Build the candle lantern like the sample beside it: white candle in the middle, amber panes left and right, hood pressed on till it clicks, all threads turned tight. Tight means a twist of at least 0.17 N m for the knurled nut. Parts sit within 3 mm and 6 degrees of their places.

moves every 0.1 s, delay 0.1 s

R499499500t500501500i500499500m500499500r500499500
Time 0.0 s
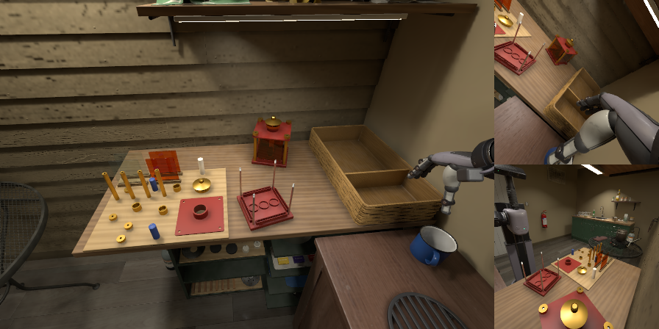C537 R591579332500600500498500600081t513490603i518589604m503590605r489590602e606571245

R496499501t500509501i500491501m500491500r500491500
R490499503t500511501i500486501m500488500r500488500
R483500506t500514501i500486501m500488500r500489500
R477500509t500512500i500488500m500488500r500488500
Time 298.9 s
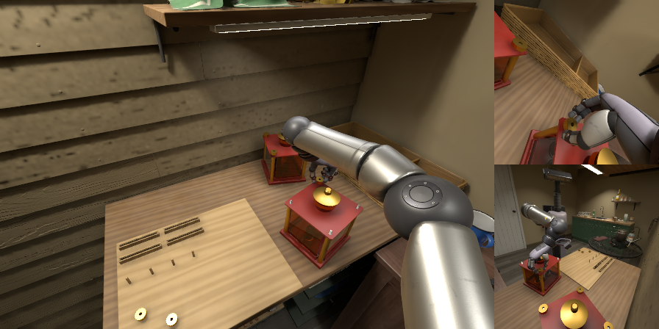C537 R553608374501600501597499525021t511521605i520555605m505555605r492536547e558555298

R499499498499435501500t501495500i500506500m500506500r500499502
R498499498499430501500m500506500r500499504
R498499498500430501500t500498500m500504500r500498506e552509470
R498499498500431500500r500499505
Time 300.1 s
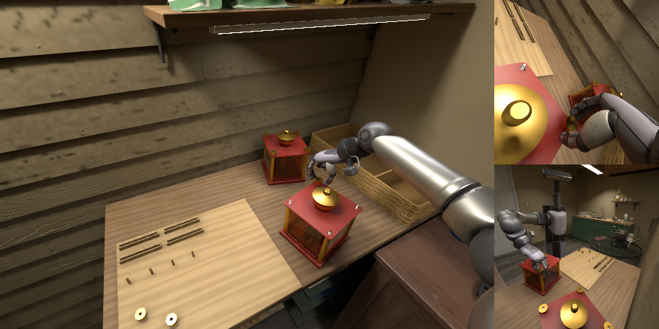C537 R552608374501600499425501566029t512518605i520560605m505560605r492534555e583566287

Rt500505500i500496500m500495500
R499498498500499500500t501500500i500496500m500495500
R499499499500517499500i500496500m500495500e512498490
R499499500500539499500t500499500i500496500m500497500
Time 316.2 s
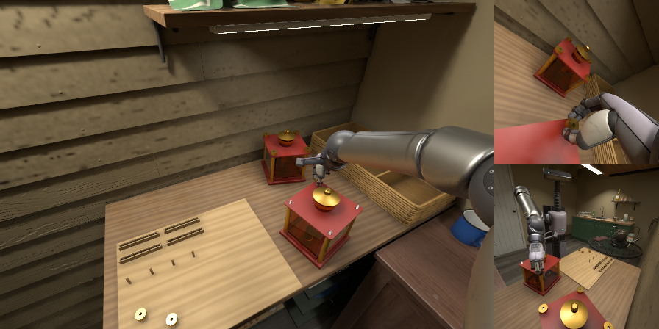C537 R552609374500600499527501596015t513525604i520551604m506554606r492534552e562534284

R502498499501572499500m499490496r500500498
R501498498501572499500t499509497r500500498e450530527
R500498497500569499500t498508498m500494497
R498499497500550499500t499504500i500499500m500498500r500500501
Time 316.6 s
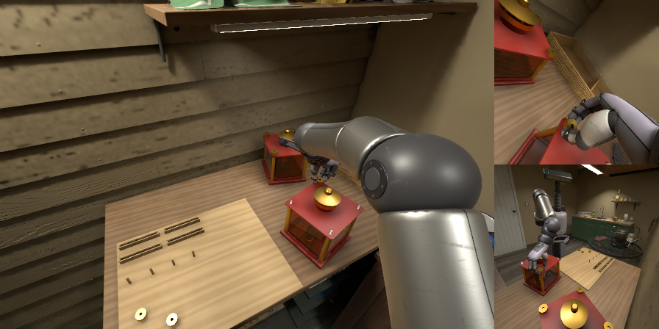C538 R553608374500600500593500536016t515523604i519550605m505552605r492534550e536539293

R498499497499524500500t500501500i500502500m500502501
R498499497500488500500t501499499i500503500m500503500
R498499497500459501500t501498500i500504500m500503500
R498499497500440501500t500496500i500504500m500504500e530460473
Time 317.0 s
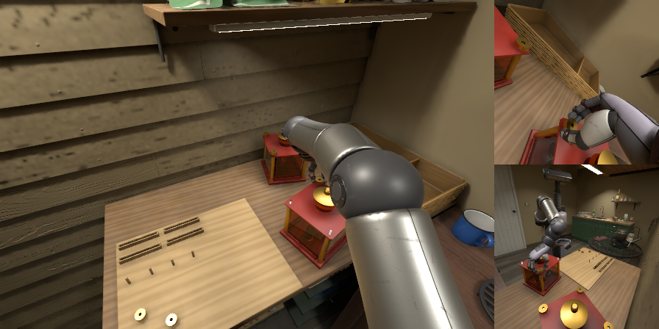C538 R553608374500600500597500525019t515522604i519553605m505554606r492534551e534544296

R498499498500432501500t498494500i500507500m500507499r500500502
R498500499500429501500m500505499r500500503
R497500499500429501500t498499500r500500503e576498480
R496499499500432501500i501502500r500500502
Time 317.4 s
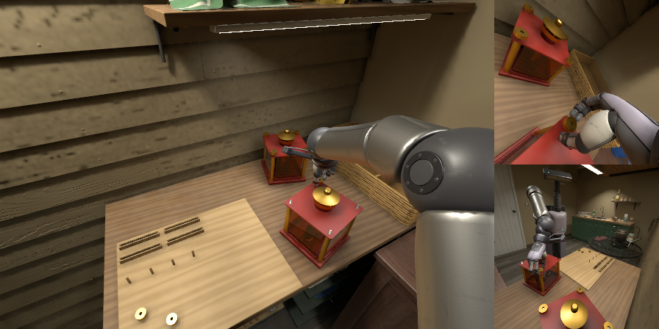C537 R552609374500600499543501591032t513516604i519560605m505561605r492534554e552532286

R497498499501435501500
R500498500501437501500r500500501
R502498500501439501500
R503498500501438501500
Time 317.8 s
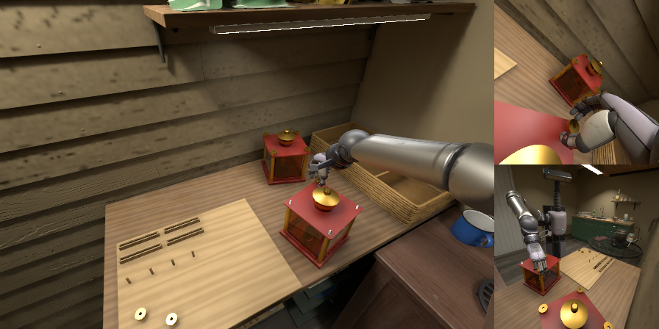C537 R551609374501600499478501598031t513517604i520561605m505561605r492534555e573541283

R503498500501435501500
R501498499501440501500t500505500i500496500m500496500
R500499499501459502500
Rm500496500
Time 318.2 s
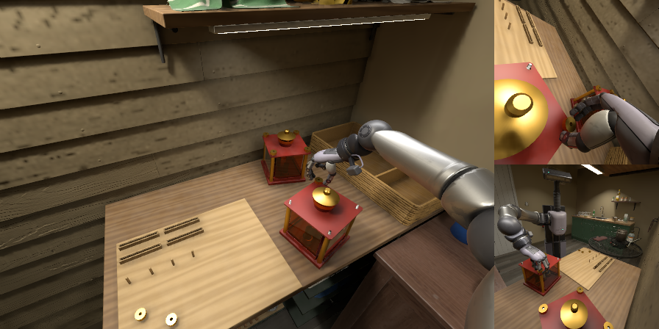C537 R552608374501600500420501561027t513520604i520559605m505559605r492534555e579559288

R499499498500495500500t500501500i500497500m500496500
R499499498500508499500t500499500i500497500m500496500
R499499499500530499500i500497500m500496500
R499499499500550499500i500497500m500496500e517471475
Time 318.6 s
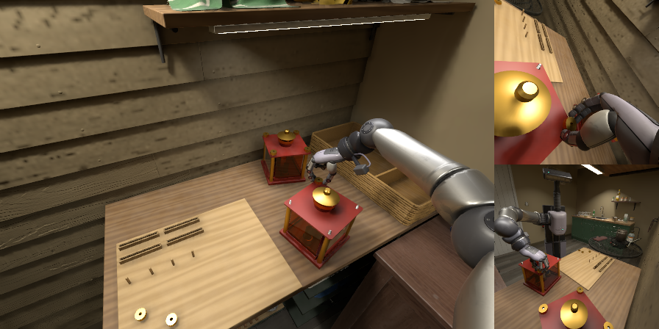C537 R552608374501600500421501561021t513520604i520555605m505554605r492534555e578560289

R498499498501561500500i500497500m500495500
R497499498501562500500t500501500i500501500m501500500
R497500499501562500500t500506499i499499500m500498499r500500499
R499500499500562500500t501511497i499497499m500496497r500500498
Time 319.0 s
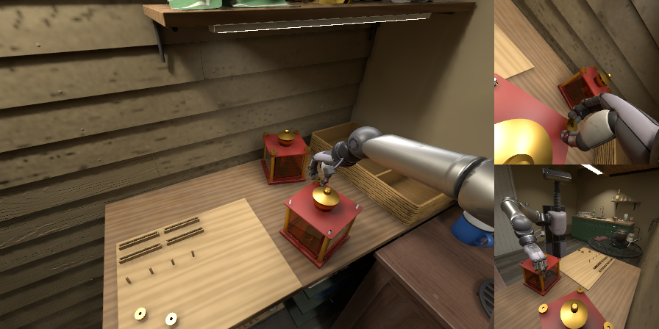C537 R551608374501600499470501595020t513520604i520554605m505553606r492534555e579549283

R501499499501564499500t501513497i499495499m500494497r500500497e424453507
R503498499501567499500t501510498m500493497
R502497499501570498500i500496499m499490497r500500498
R502497499501571498500r500500498
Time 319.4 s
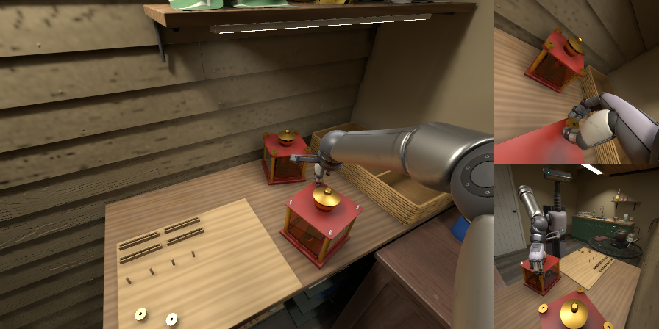C537 R552609374499600499542501591015t514525604i520552605m506555605r492534552e558533285

R501498498501572498500t499509498r500500498
R500498498500571498500t498510497i499497499m500492497r500500498e460542529
R499498497500555499500m500494497r500500498
R498499497499532500500
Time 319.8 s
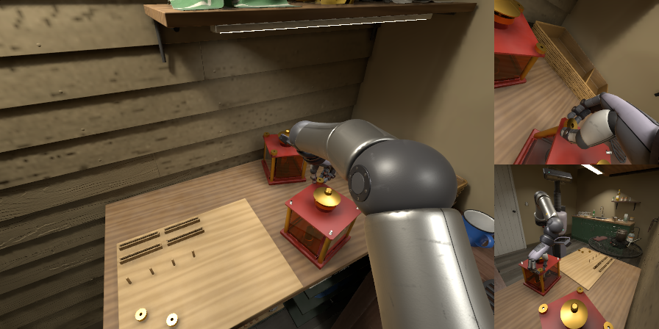C537 R553608374500600500595500531015t515523604i520550604m505552605r492534550e537539293

R498498497500513500500t497510497i499498499r500501498
hold
R498498497t498510497m500493497
Rt498510497r500501499
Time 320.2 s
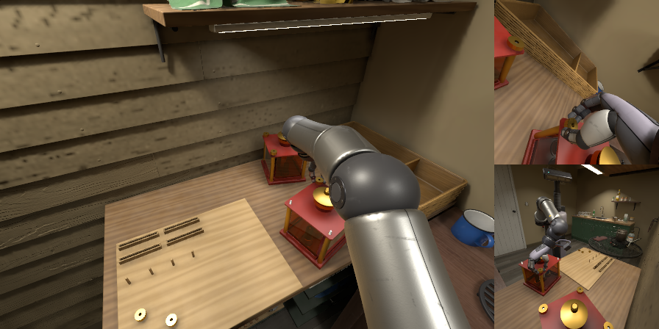C538 R552608374500600500599500512016t514524604i519551604m506553605r492535548e534545297

R499498498500500500500
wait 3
R499498497500499500500t498508498m500494498
R498498497499494500500t499503500i500499500m500498500
R499498497499475500500t500499500i500501500m500501500
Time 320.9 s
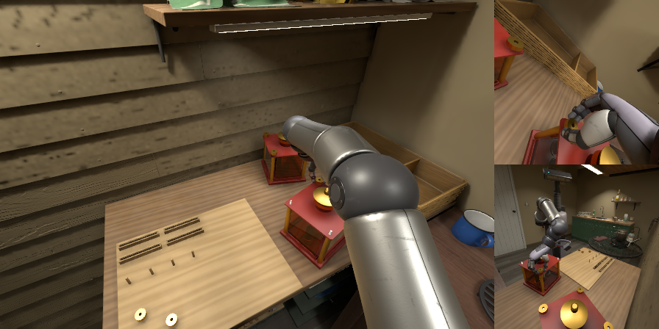C538 R553608374500600500599500512016t514524604i519551604m506553605r492536547e534545297

R499499498499454500500t500498500i500502500m500502500
R498499497500437501500t500497500i500504500m500504500e533460473
R497499498500430501500t499497500i500505500m500505500
R497500498500428501500t498496500i500506501m500506500r500499504
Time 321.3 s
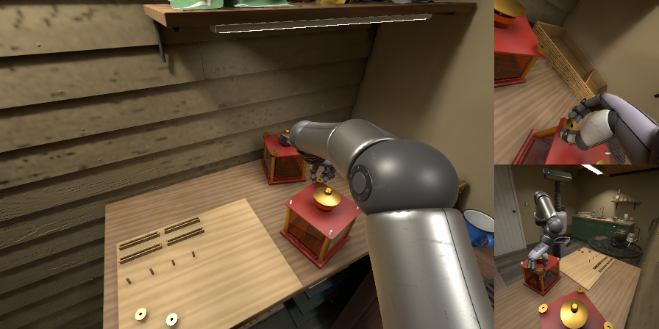C537 R553608374500600500581500558023t515520605i519554604m506556606r492536547e543534289

R496500499500428501500t498498500i500505501
R495499499500431501500r500499505e586522483
R496498499501434501500i500502500r500499505e588544488
R499497500501437501500
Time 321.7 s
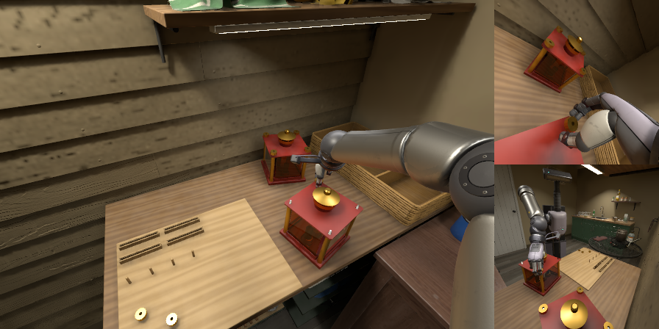C537 R552609374500600498523502597030t513518605i519559605m506561606r492534551e561534285

R502497500501438501500
R503497500501437501500
R502498499501434501500
R500498499501441502500t500506500i500495500m499494500
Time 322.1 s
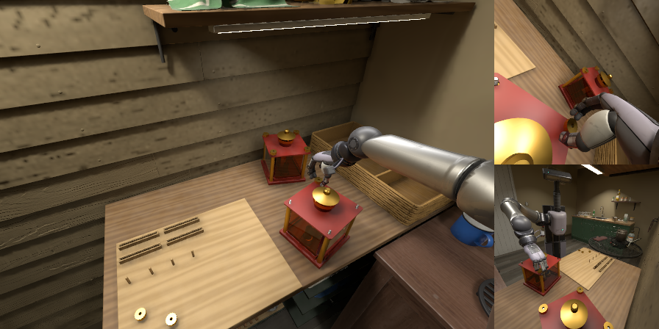C537 R552608374501600499445502583031t513518605i519561605m506561606r492534555e580557286

R499499499501461502500
Rt500506500m500494500
R498499498501495500500t499500500i500495500m500494500
R499499499501510499500i501495500m500494499
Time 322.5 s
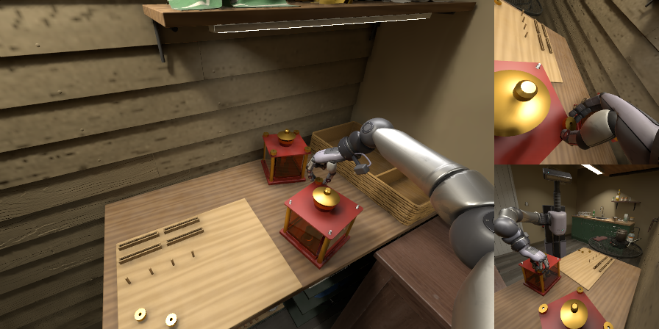C537 R552608374500600499415500553022t513521605i519556605m505556606r492534555e577562290

R499499500500533499500i500495500m500494499
R499499499500552499500i500495500m500500499e518469474
R499499498501561499500t501506499i500499500m500498499
R498499498501562500500t502512497i499497498m500495498r500500499
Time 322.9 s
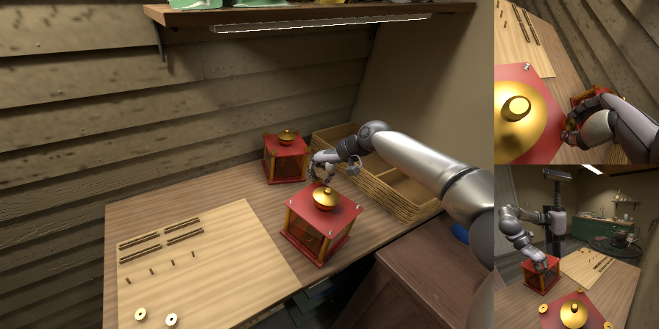C537 R552608374501600499440502580019t512520605i520552606m505553606r492534555e581554284

R498500499501561500500t502515496i499494497m500492497r500500497
R499500499501562500500e433441502
R500499499501565500500m499491497
R500498499501568499500t503512497r500500498
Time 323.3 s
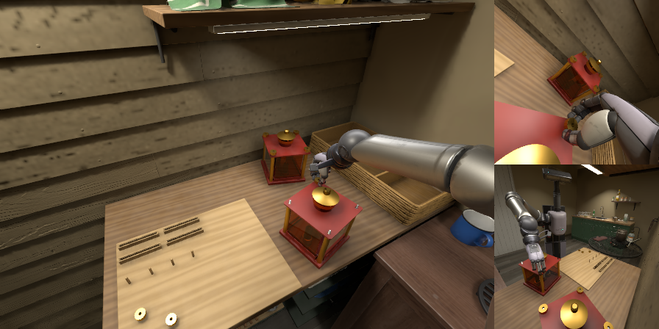C537 R551609374500600499507501600016t511523604i520551605m506553606r492534552e563535284

R500498499501570499500m499491496r500500498
R500498499501571498500
R500499499501571499500r500500498e448528527
R499498499500570499500t501511498i498495499m500494498
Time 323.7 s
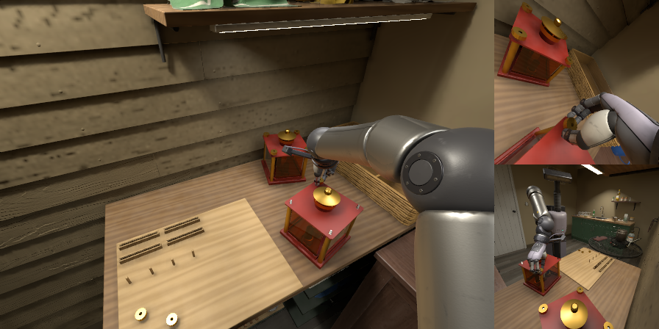C537 R553608374500600499577501564016t513523604i521551605m505552605r492534550e539536291

R498499498500552499500t500505499i499498499m500498499r500500499
R497499498500527499500t500500499i500501500m500501500r500500501
R498499498500492500500t500499500i501502500m500502500
R499499498500461500500t501497500i501503500m500503500
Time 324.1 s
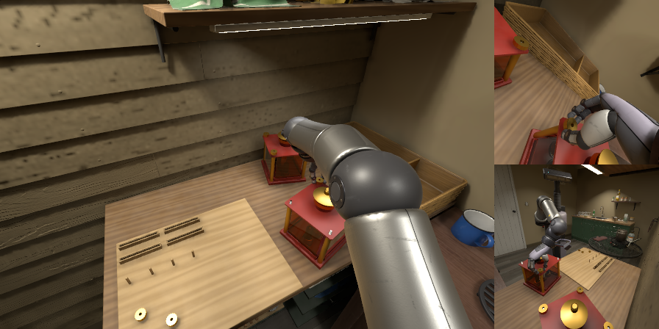C538 R552609374500600500599500516018t512522604i521553605m504553606r492534550e533544296

R499499498500441501500t501496500i500504500m500504500e530460474
R498499498500432501500t500494500i500507500m500507500r500500502
R497499499500430501500t500497500i499506500r500500504
R497500499500429501500t500499500m501503500
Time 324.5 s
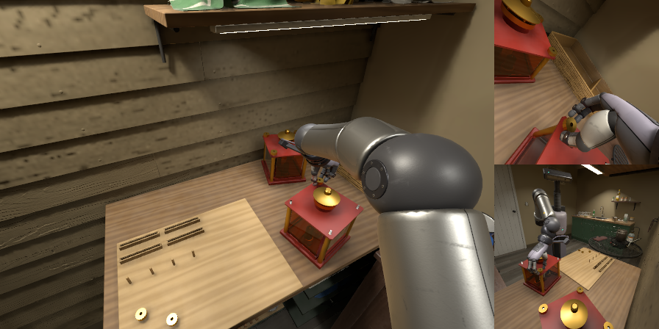C537 R553609374500600499570501572029t512517604i521558605m504559605r492534551e546533288

R496499499500431501500m501501500r500500503e585517483
R497498499501434501500e588537487
R500497500501437501500
R502497500501439501500
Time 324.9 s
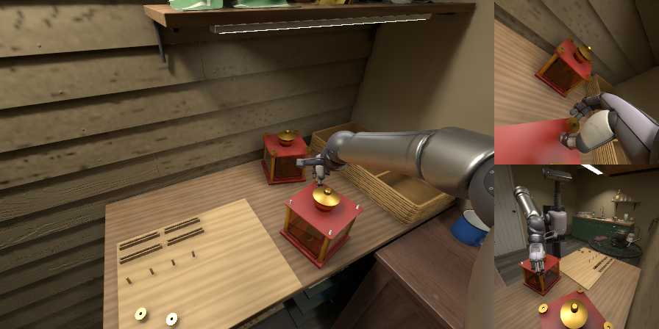C537 R551609374501600499498501600031t512517604i520561605m505561605r492534555e572541283

R503498500501438501500
R503498500501435501500
R502499499501439501500t500505500i500496500m500494500
R500499499501457502500
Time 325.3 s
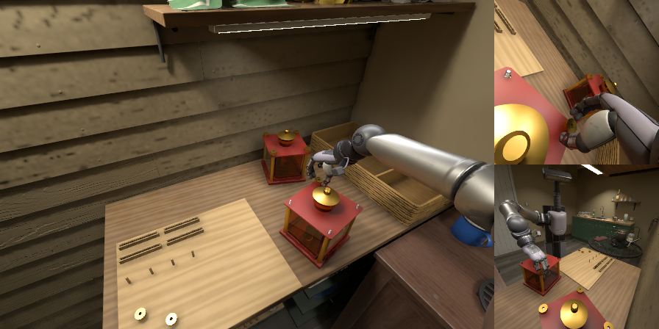C537 R552608374501600499432501574031t512517604i520561605m505561605r492534555e579559288

Rt500505500i500496500m500494500
Rt500504500i500496500m500494500
R499499498500506499500t500502500i500496500m500494500
R499499499500528499500t500499500i500496500m500494500
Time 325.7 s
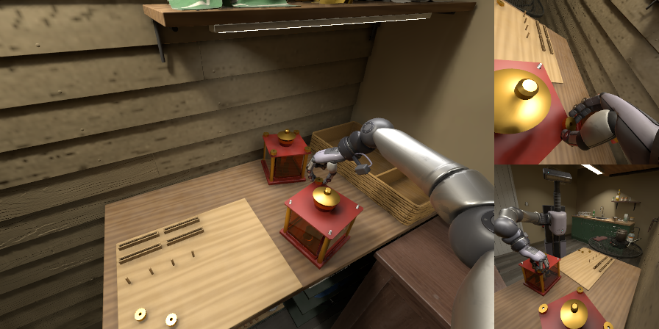C537 R552608374500600500415499552020t512522605i520555605m505553606r492534555e577562290

R499499499500549499500i500496500m500500499e518470475
R498499498500560499500t501506499i499499500m500497498
R497499497501563500500t501512497i499499499m500496497r500500498
R497500498501562500500t502516496i499497499m499492497
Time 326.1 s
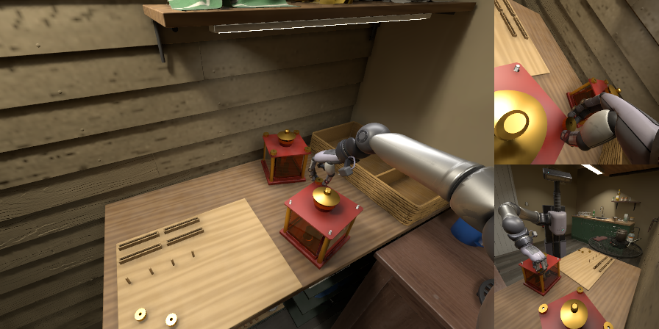C537 R552609374501600499452502588018t512522605i520553605m506553606r492534555e579550284

R499499499501562500500r500500497e442445500
R500499499501564500500t503513497i500497499m499491497
R500498499501567499500t503512497m500490496r500500498
R500498500501569499500t502511497r500500498
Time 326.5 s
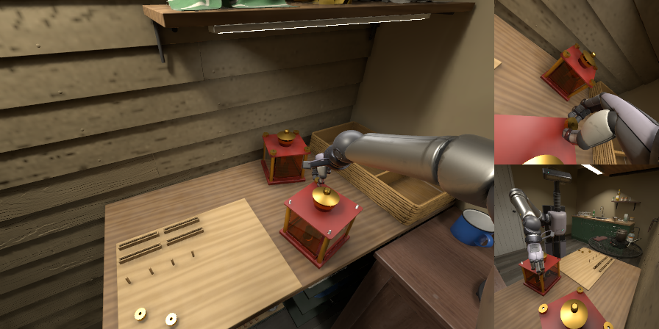C537 R552609374500600499522501598016t512524604i520553605m505554606r492534552e557533285

R500498500501571498500e431508522
R500498500501571498500i499496499r500500498
R500499499501571498500t500508498i499498499m499492497r500500498
R498499499500556499500t500510498
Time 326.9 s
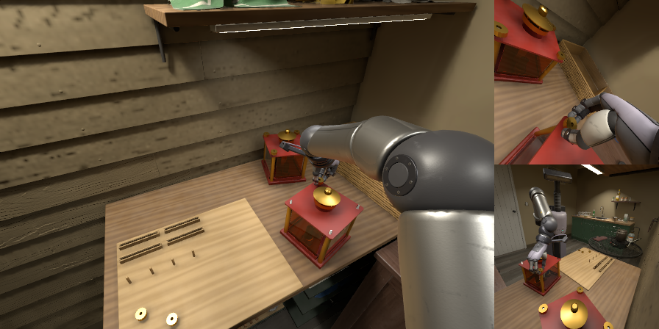C537 R553608374500600499581501559016t513523604i520552605m506552606r492534550e541535291

R497499498500534500500t500512497r500501498
Rt500513496i500498500
Rt501511497i500498500
Rt500508498i500499500m500493497r499501499
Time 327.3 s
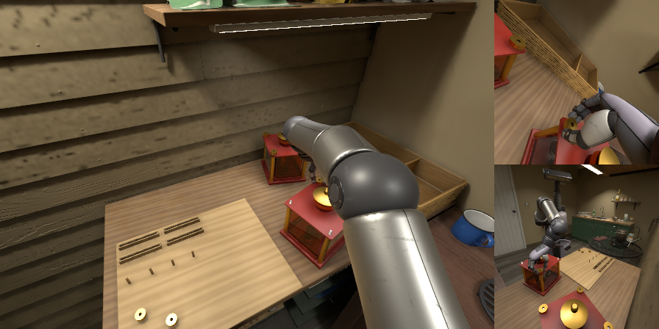C537 R552608374500600500599500513016t512524604i520553605m505553606r492535548e533545297

Ri500498499m500492497
Rt500506499m500494498r500501500
Rt500502500i500499500m500498500r501500500
R499499499500494500500t500499500i500501500m500501500r501499501
R499499500500474500500t500498500i500502501m500502500
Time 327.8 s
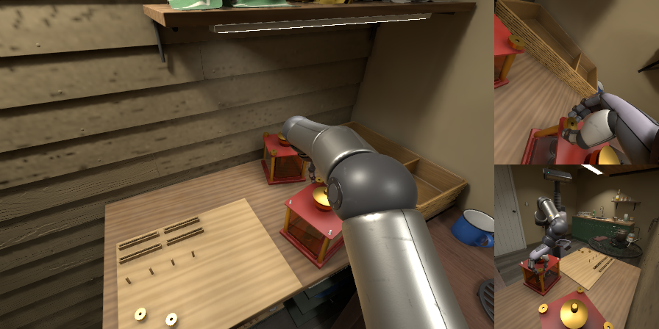C537 R552608374500600500599500513018t513523605i520553605m505554607r492536547e533545297

R499499499500453500500t500497499i500504500m500503499e522464478
R499499498500437500500t500496499i500505500m500505499
R499498498500431501500t500494500i500505500m500506499r500499503
R498499498500429501500t500496500i500504500r500499505
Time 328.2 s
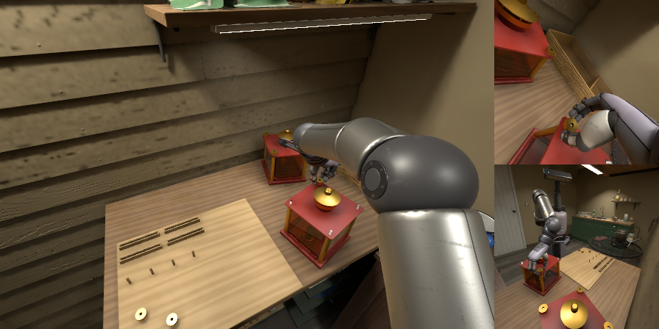C537 R553609374500600499572500569028t513519604i520558605m505559605r492534548e543534289

R497499499500430501500t500499500r499500506
R497499499501433501500e585523484
R498498500501436501500r500500503
R500498500501438501500
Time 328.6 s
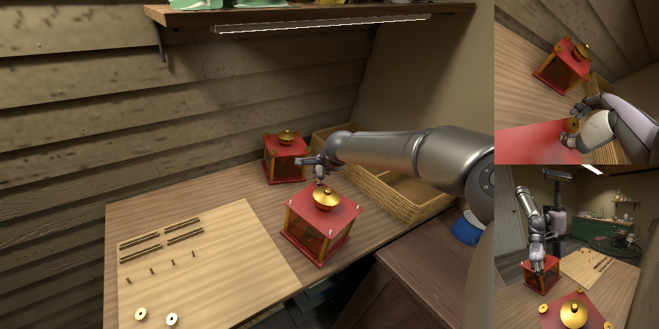C537 R551609374501600499502501600031t513517604i520561605m505562605r491534554e568538283

R503497500501439501500r500500501
R503498500500437501500
R503498500500434501500
R501499499501443501500t500504500i500496500m500495500
